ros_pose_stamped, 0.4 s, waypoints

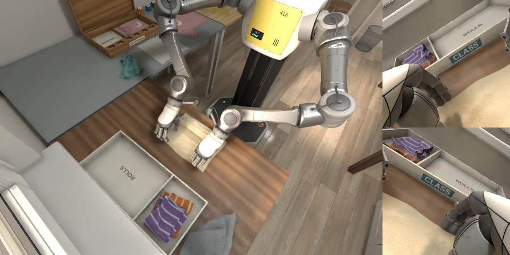R 754 -68 30, 0 11 -99, 100 0 0, 51, tips 13 17 134, 25 85 135, 6 85 135, -11 85 131. L 753 100 30, 0 -10 -99, -100 0 0, 51, tips 13 -17 134, 25 -84 136, 7 -85 136, -11 -85 131. Base. Camera 1082 261 774, -46 -31 -83, -63 77 6
right_pose: {position: {x: 0.7542, y: -0.0682, z: 0.0300}, orientation: {x: -0.707, y: -0.705, z: -0.037, w: 0.038}}
right_gripper: {position: 0.0514}
right_thumb: {thumb_x: 0.0131, thumb_y: 0.0171, thumb_z: 0.1338}
right_index: {index_x: 0.0247, index_y: 0.0845, index_z: 0.1354}
right_middle: {middle_x: 0.0065, middle_y: 0.0849, middle_z: 0.1351}
right_ring: {ring_x: -0.0114, ring_y: 0.0851, ring_z: 0.1314}
left_pose: {position: {x: 0.7534, y: 0.0997, z: 0.0300}, orientation: {x: 0.706, y: -0.706, z: 0.037, w: 0.036}}
left_gripper: {position: 0.0512}
left_thumb: {thumb_x: 0.0131, thumb_y: -0.0170, thumb_z: 0.1341}
left_index: {index_x: 0.0247, index_y: -0.0842, index_z: 0.1358}
left_middle: {middle_x: 0.0069, middle_y: -0.0845, middle_z: 0.1355}
left_ring: {ring_x: -0.0115, ring_y: -0.0851, ring_z: 0.1314}
base: {forward: 0.0000, left: 0.0000, turn_left: 0.000}

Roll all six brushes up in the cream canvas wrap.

right_pose: {position: {x: 0.7536, y: -0.0678, z: 0.0164}, orientation: {x: -0.708, y: -0.705, z: -0.035, w: 0.039}}
right_gripper: {position: 0.0517}
right_thumb: {thumb_x: 0.0129, thumb_y: 0.0178, thumb_z: 0.1337}
right_index: {index_x: 0.0247, index_y: 0.0847, index_z: 0.1354}
right_middle: {middle_x: 0.0064, middle_y: 0.0850, middle_z: 0.1350}
right_ring: {ring_x: -0.0114, ring_y: 0.0856, ring_z: 0.1314}
left_pose: {position: {x: 0.7523, y: 0.0996, z: 0.0164}, orientation: {x: 0.703, y: -0.709, z: 0.035, w: 0.040}}
left_gripper: {position: 0.0508}
left_thumb: {thumb_x: 0.0127, thumb_y: -0.0168, thumb_z: 0.1341}
left_index: {index_x: 0.0247, index_y: -0.0844, index_z: 0.1358}
left_middle: {middle_x: 0.0069, middle_y: -0.0847, middle_z: 0.1356}
left_ring: {ring_x: -0.0117, ring_y: -0.0847, ring_z: 0.1314}
base: {forward: -0.0003, left: -0.0003, turn_left: 0.000}
